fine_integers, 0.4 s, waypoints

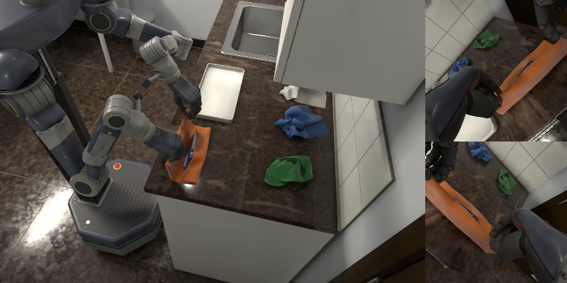R 436 -163 1013, 0 0 -100, 97 23 0, 0, tips 17 43 121, 24 58 124, 6 56 123, -10 43 56, -22 42 51. L 434 22 1013, 0 0 -100, -98 21 0, 0, tips 16 -45 121, 21 -61 125, 4 -58 125, -12 -56 122, -28 -58 109. Base. Camera 658 -655 1761, -11 61 -79, 97 23 3
43563,-16291,101287,-19405,-24637,7,0,1671,4267,12128,2365,5773,12432,643,5594,12333,-1048,4270,5566,-2212,4203,5075,43369,2235,101255,19678,-24439,19,0,1649,-4458,12129,2133,-6100,12516,367,-5813,12457,-1218,-5568,12169,-2769,-5771,10911,0,0,0

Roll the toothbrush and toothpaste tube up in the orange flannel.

43638,-16233,101501,-19406,-24642,4,0,1704,4981,11828,2262,5235,12244,609,5152,12131,-1070,4296,5535,-2173,4200,5074,43473,2221,101423,19679,-24442,27,0,1625,-5153,11814,2079,-5233,12209,393,-5623,12337,-1220,-5562,12171,-2762,-5837,10912,-15,2,-1
